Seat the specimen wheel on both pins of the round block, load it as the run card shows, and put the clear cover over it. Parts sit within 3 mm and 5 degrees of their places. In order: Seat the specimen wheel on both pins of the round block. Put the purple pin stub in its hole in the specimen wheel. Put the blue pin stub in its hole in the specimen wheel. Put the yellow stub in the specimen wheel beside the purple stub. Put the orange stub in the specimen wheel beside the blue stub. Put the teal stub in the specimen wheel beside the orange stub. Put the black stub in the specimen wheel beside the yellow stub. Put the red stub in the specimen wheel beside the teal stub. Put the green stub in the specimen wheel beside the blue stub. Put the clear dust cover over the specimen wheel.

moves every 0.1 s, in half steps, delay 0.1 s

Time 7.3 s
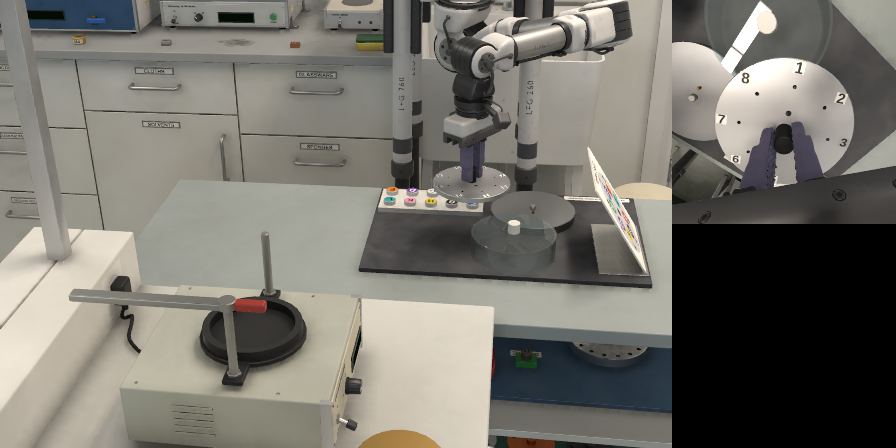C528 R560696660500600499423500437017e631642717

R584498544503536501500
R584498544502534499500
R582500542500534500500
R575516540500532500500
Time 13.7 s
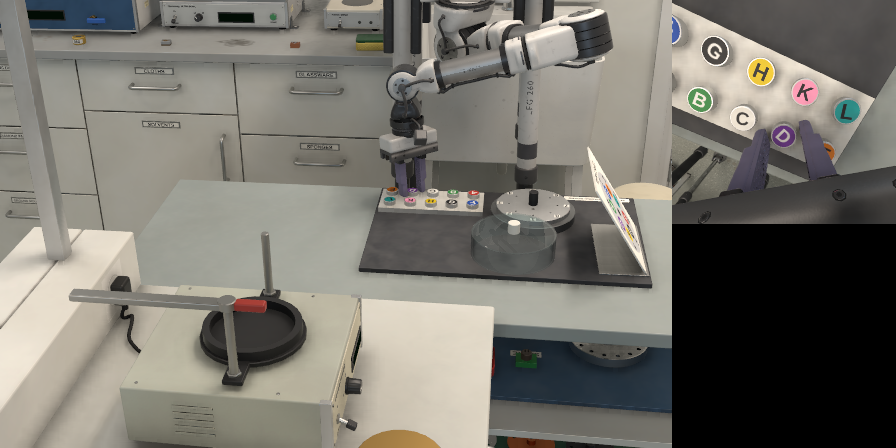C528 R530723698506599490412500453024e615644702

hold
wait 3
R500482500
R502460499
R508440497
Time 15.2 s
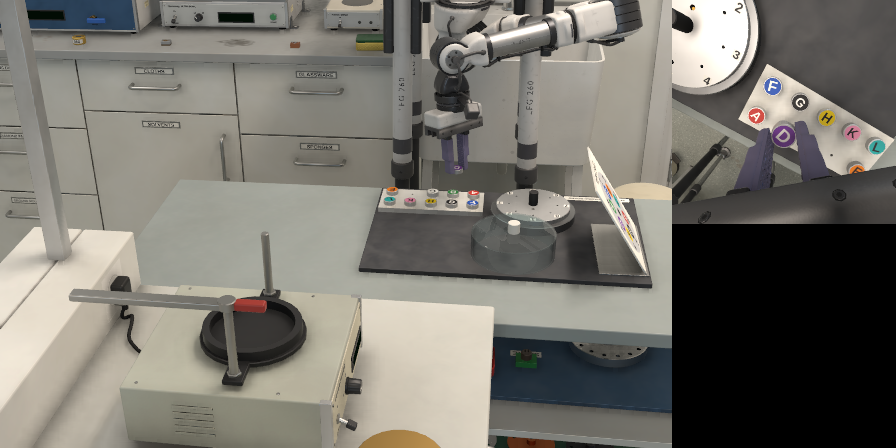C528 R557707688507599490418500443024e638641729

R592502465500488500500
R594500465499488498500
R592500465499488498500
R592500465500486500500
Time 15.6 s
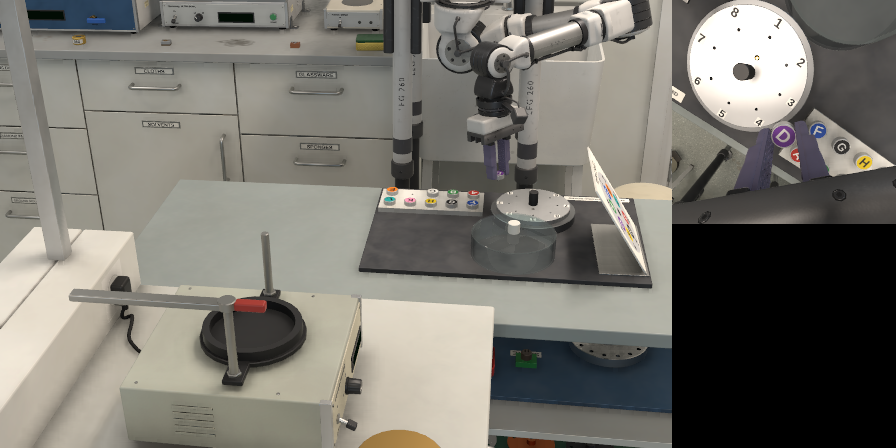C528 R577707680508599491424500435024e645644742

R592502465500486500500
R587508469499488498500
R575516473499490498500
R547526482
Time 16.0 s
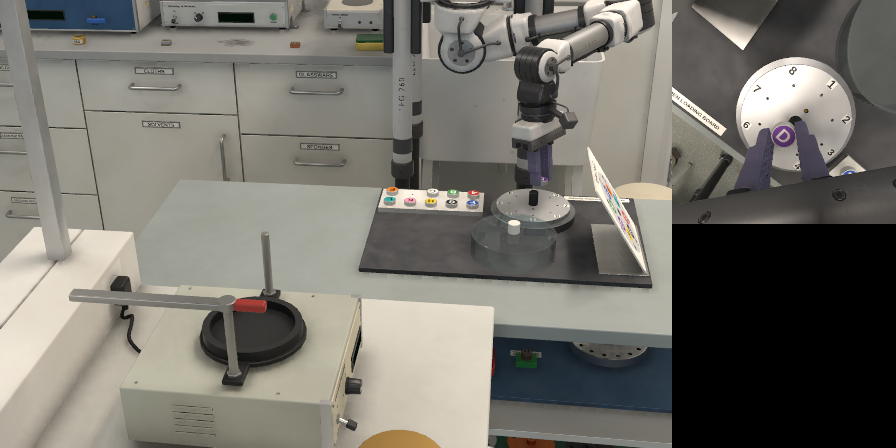C528 R596709673509599492430500428024e649647749

R520530491
R506520498
R500508500
hold
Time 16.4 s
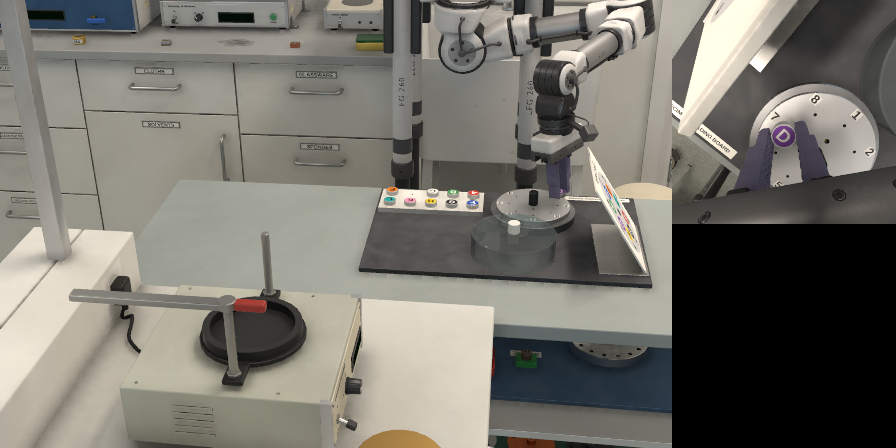C528 R601713671509599492431500427024e649649749

hold
R496504501
R496510501
R496512501
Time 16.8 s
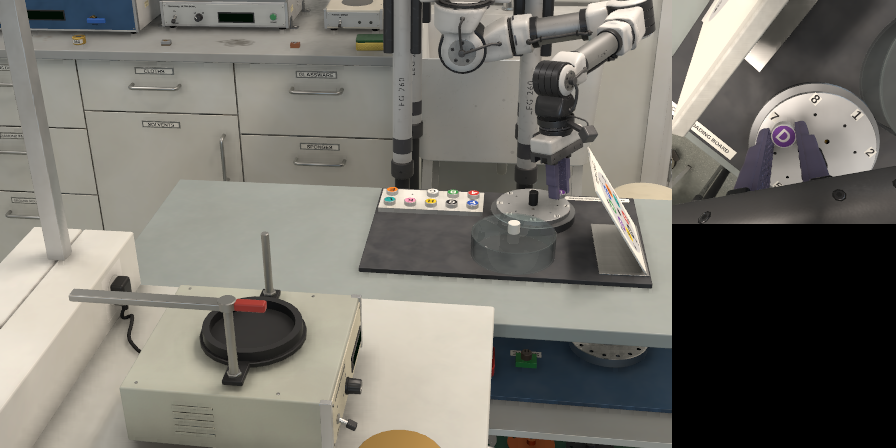C528 R600714671509599491431500427024e649650749

R498512501
R500512500
R500512500
R500512500
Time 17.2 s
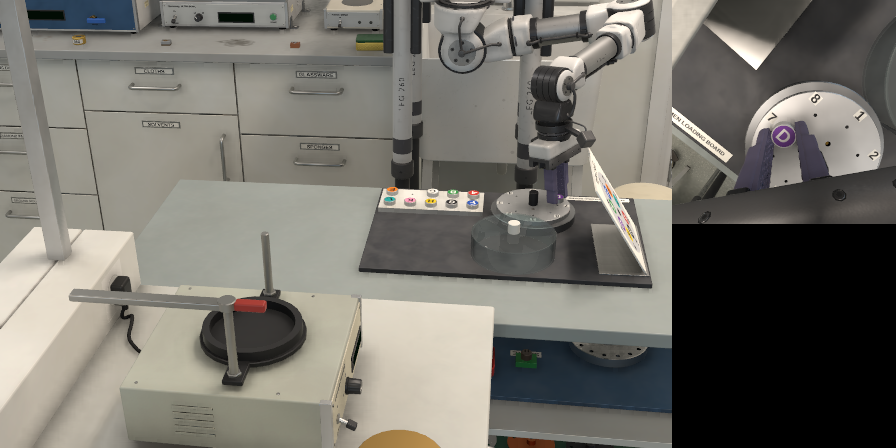C528 R600717671509599491431500427024e650651748

R500512500
R500508500
hold
hold
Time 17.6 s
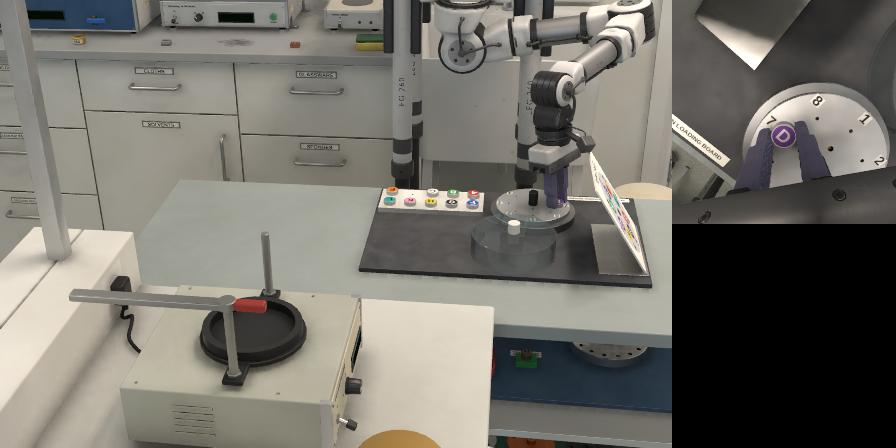C528 R600719671509599491431500427024e650652748

R500500500500500500510
R500500500500500500508
hold
hold
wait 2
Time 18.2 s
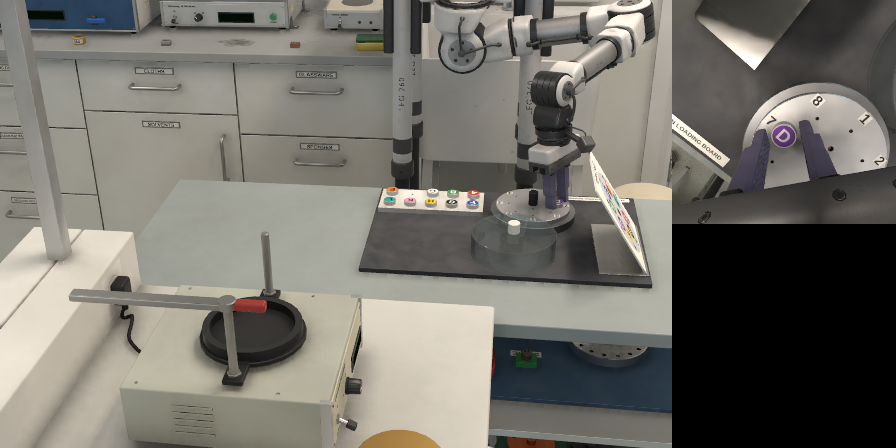C528 R600719672509599492431500427032e650652748

R500492500
R500478500
R491462503500498500500
R475450506503496501500
R451458512503496503500
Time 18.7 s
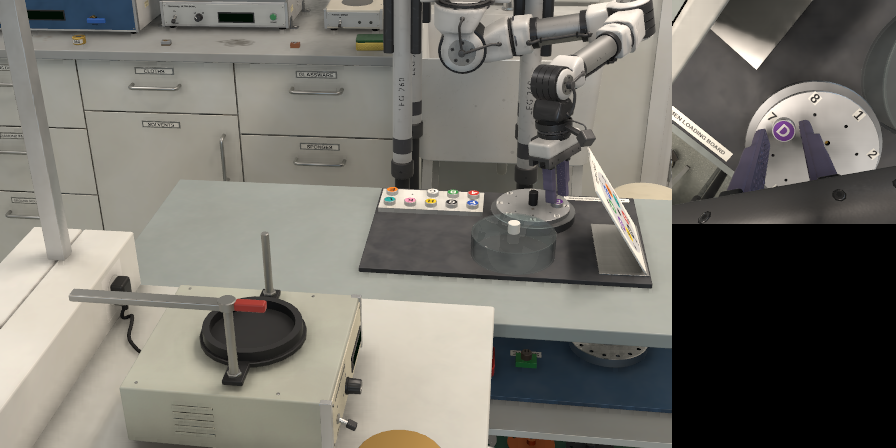C528 R599713672509599492432500427032e649648748

R425478516504494505500
R410492522504494507500
R406498523506494506500
R407502525506492506500
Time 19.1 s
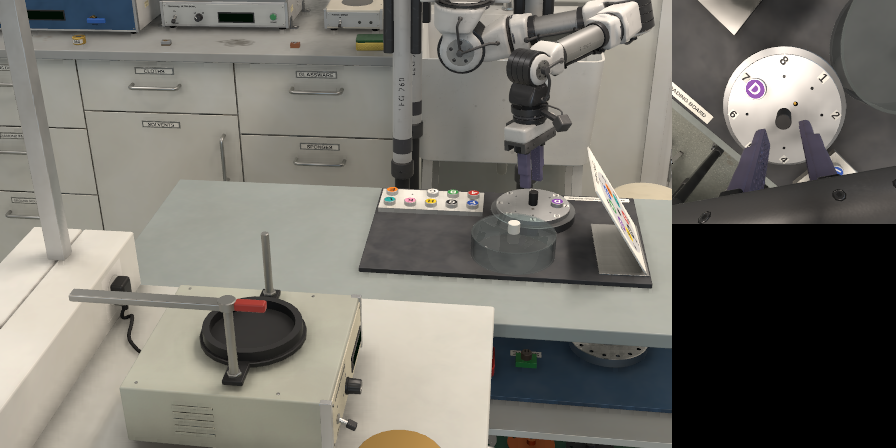C528 R585708675506600494435500424032e646646742

R407506525504492507500
R417520522504494507500
R434540516504494505500
R455550511
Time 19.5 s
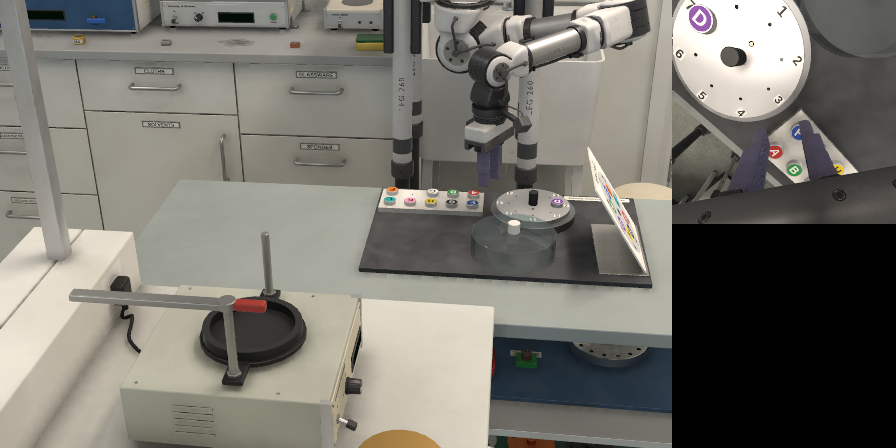C528 R566710680502600499439500421032e640645730

R478544505
R494530502501500502500
hold
hold
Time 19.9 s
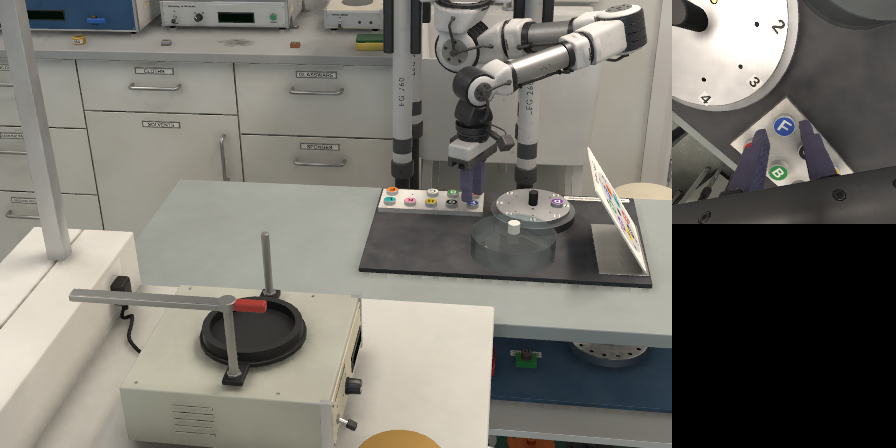C528 R559719682501600500440500420032e638649725

R500500500
hold
R499504498
R501512496
R501518496
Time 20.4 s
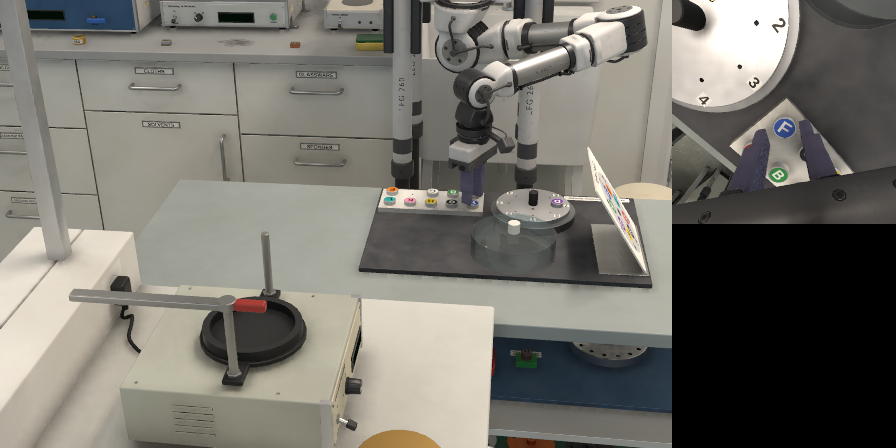C528 R559720682500600500440500420032e638650725

R499518498
R500512500
hold
hold
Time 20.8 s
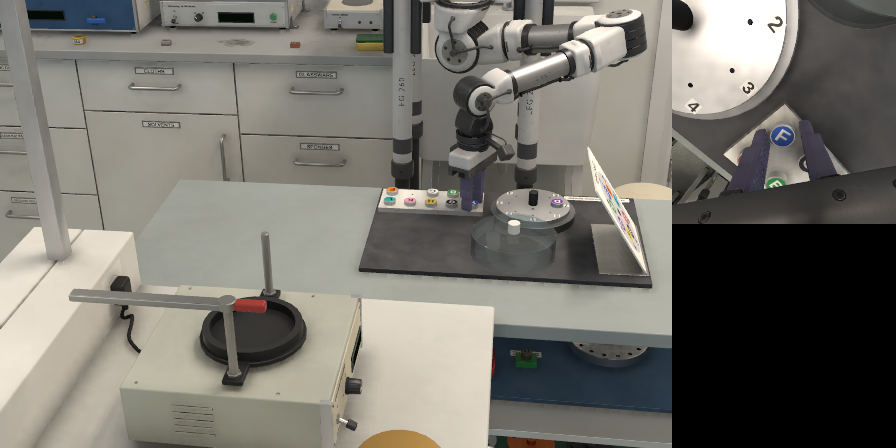C528 R560724681500600500440500420032e638651724

R500500500500500500468
hold
hold
hold
hold
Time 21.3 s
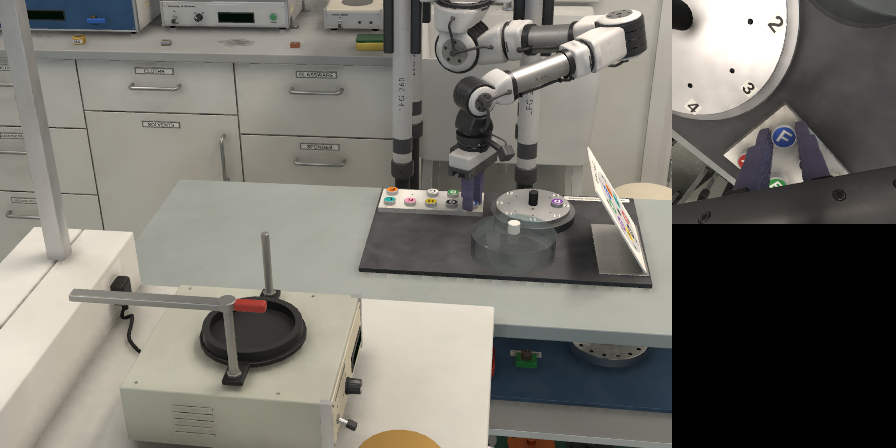C528 R560724681500600500440500420024e638651724

hold
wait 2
R500480500
R504460499
R516452491500504500500
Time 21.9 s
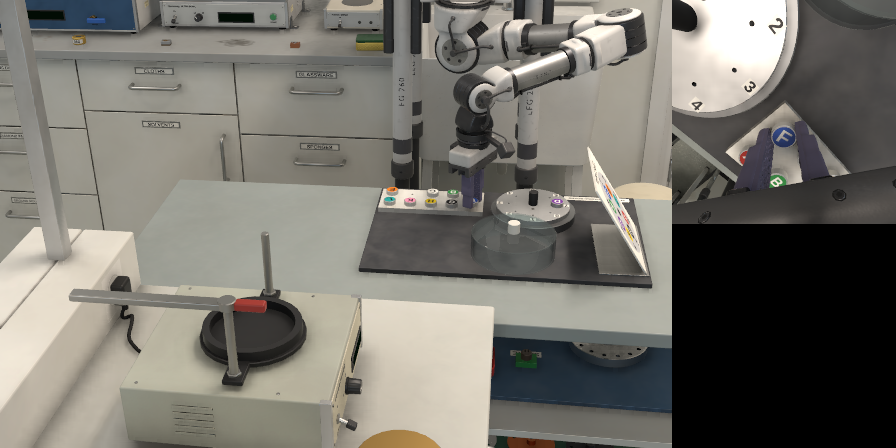C528 R560719681500600500440500420024e638649725

R528456478500508500500
R547470463500512500500
R563486454500516500500
R571498449500518500500
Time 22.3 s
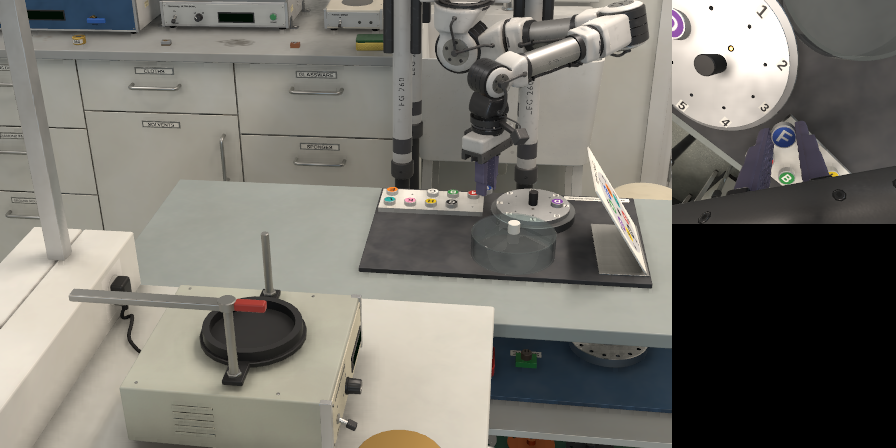C528 R569713674500600500433500425024e641648730

R573502446500518500500
R566502451500518500500
R559500457499516498500
R544504468499512498500
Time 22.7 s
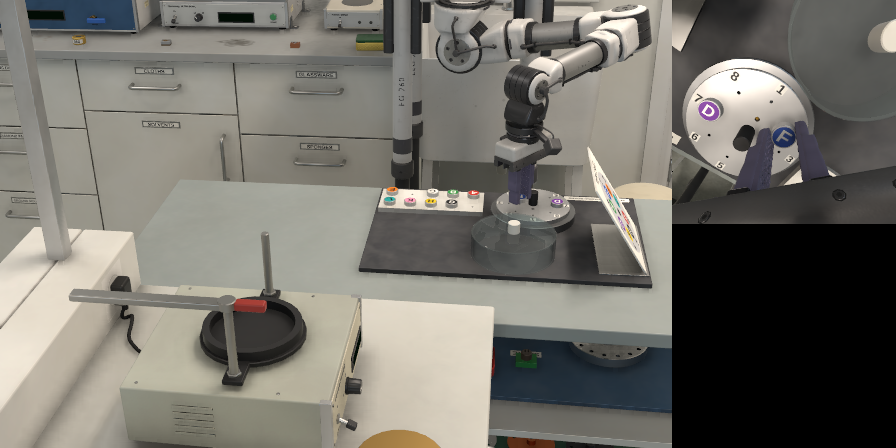C528 R582713665500600500425500434024e643651732

R529506480500508500500
R513506489
R505502496
hold
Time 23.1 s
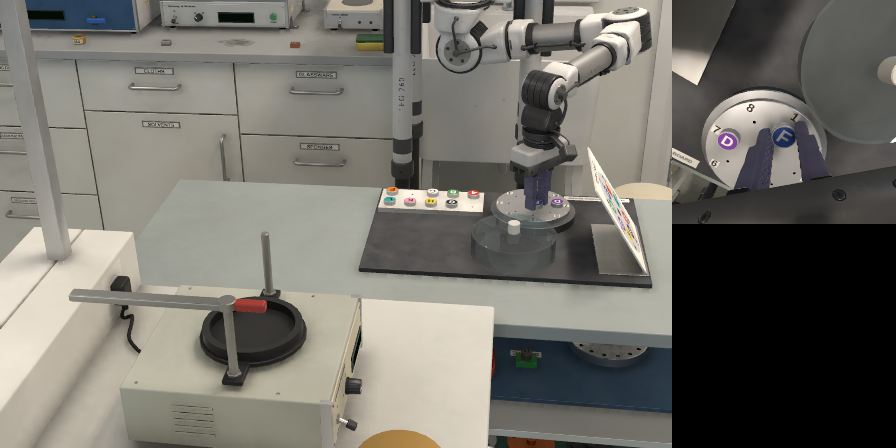C528 R588714661500600500422500437024e643652732

hold
R495504504
R492510507
R494512506
R497510505
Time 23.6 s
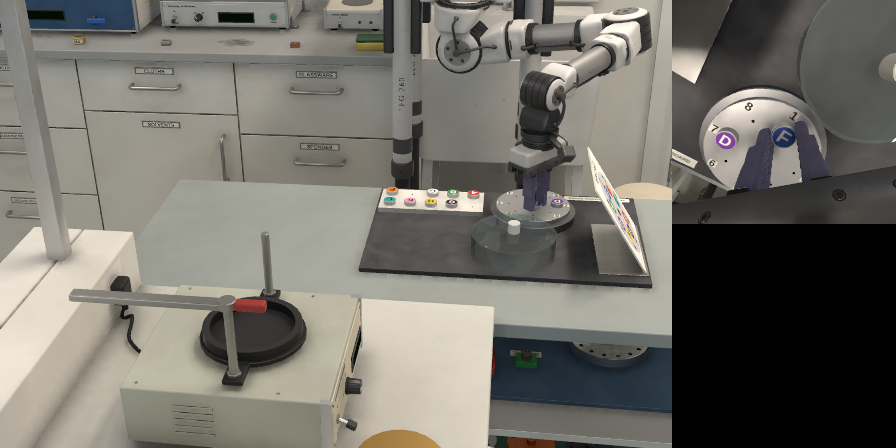C528 R587715662500600500422500438024e644653732

R499510503
R500512500
R500514500
R500514500
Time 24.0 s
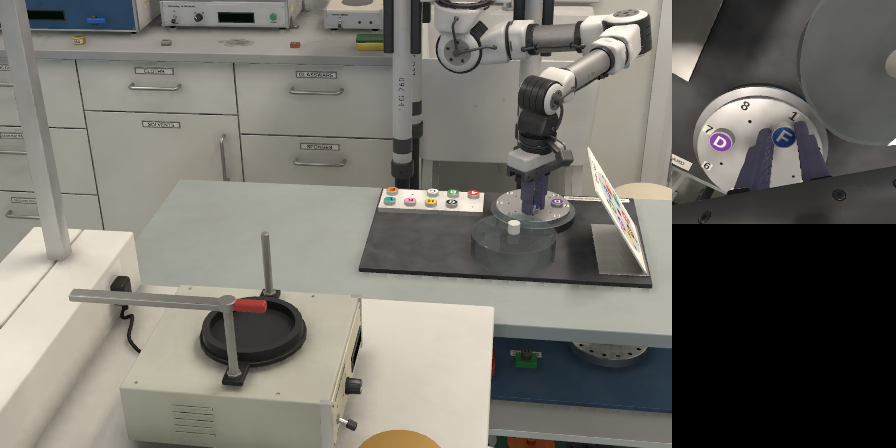C528 R587717662500600500422500437024e644654732

hold
R500502500
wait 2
R500500500500500500510
R500500500500500500508
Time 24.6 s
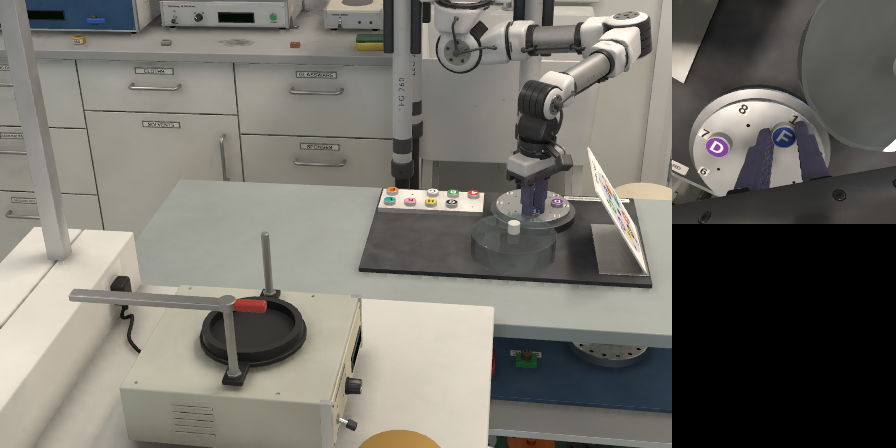C528 R587719662500600500422500437024e644654732

hold
hold
R500492500
R500478500
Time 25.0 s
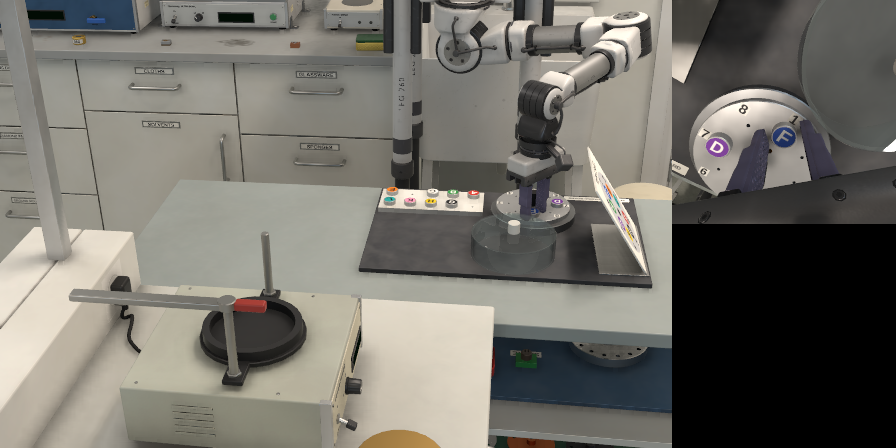C528 R587719662500600500422500437032e644654732

R485470507
R456476521
R429488532500498500500
R416496539
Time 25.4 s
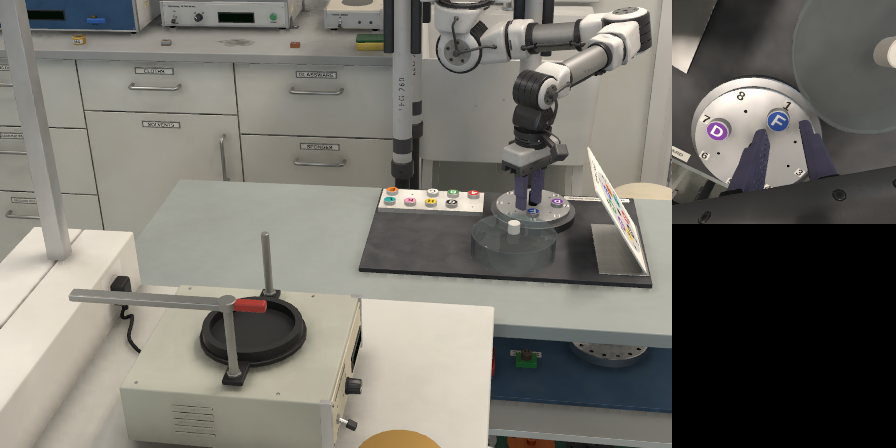C528 R580714665500600500422500437032e642651730

R411498542500498500500
R409500543500498500500
R407500544500496500500
R407500544
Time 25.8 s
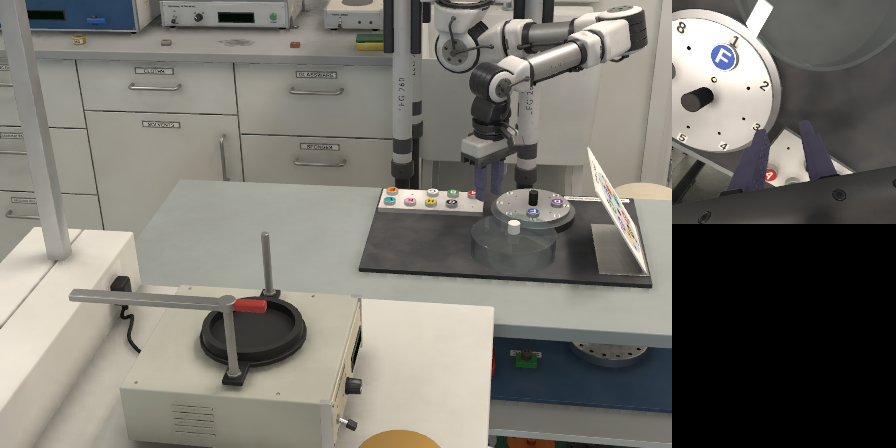C528 R564713673500600500423500436032e638649724

R411504542500498500500
R416512539
R434522530501498502500
R462530519
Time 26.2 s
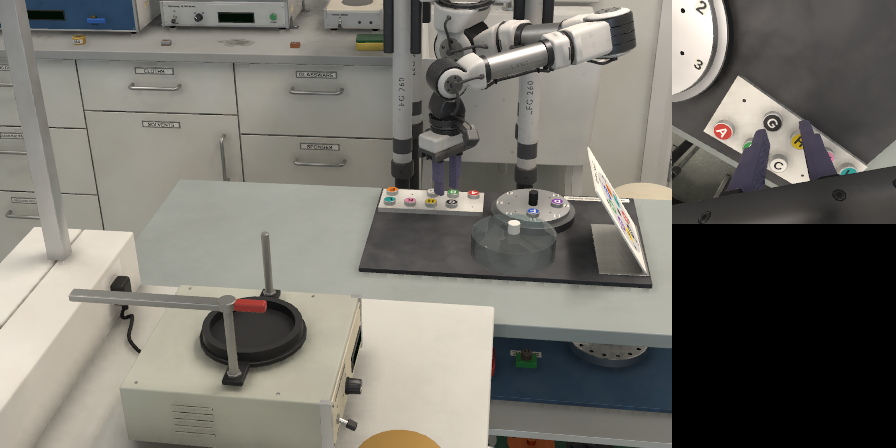C528 R542715683501600500424500435032e627647711

R484526509
R494512502
hold
hold
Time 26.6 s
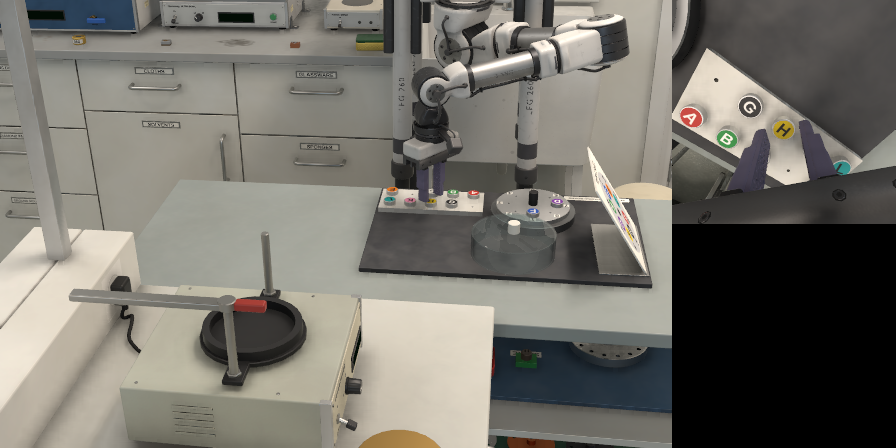C528 R539719685500600500425500434032e625649709

R500510500
R501518502
R501520502
R500516500
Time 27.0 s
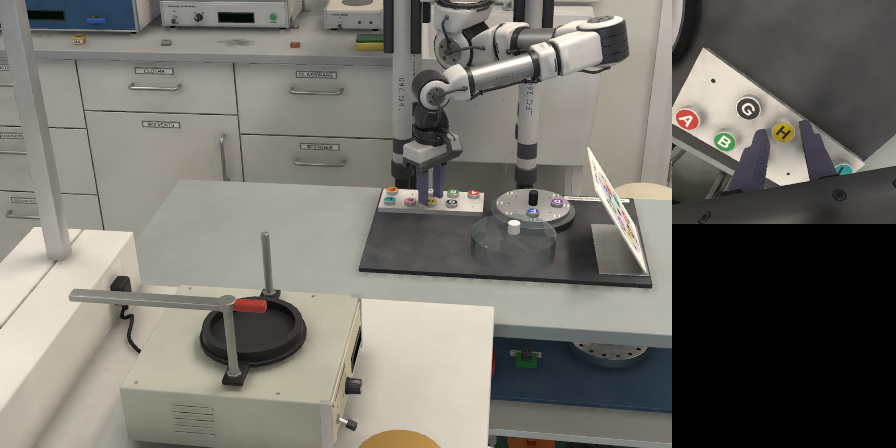C528 R539721685500600500425500434032e625650709

R500510500
hold
hold
R500500500500500500468
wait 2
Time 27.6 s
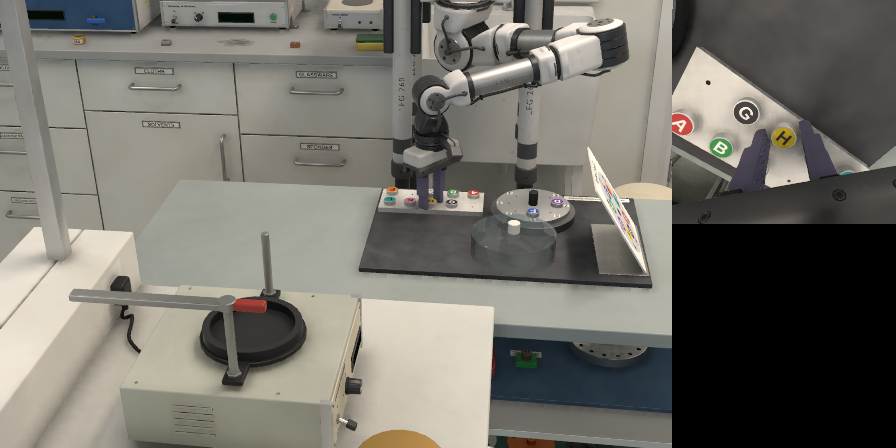C528 R539724685500600500425500434032e625651709

hold
hold
hold
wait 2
R500480500
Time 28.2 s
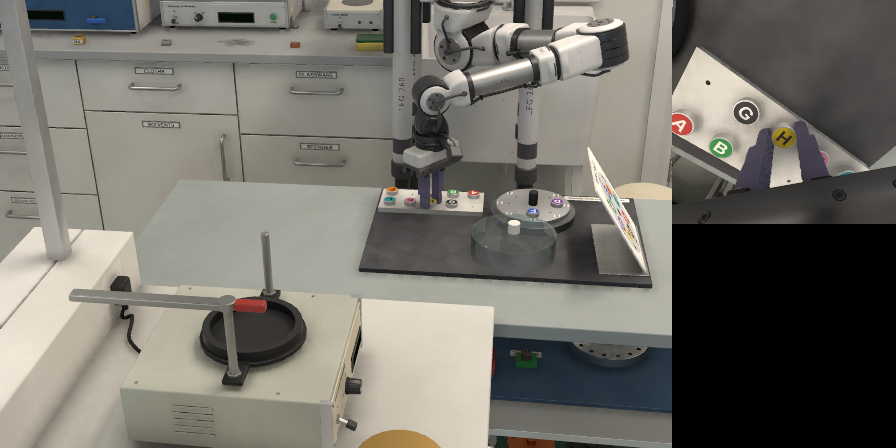C528 R539724685500600500425500434023e625651709

R502458499
R514442497
R530438496
R559454495e542490551
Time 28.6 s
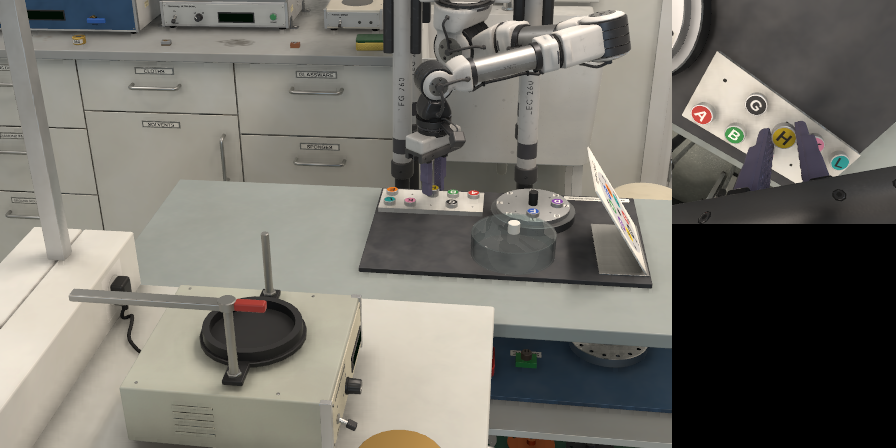C528 R542713684500600500425500434023e628646713

R587478494500498500500e559506569
R601494492
R602498491
R602500491
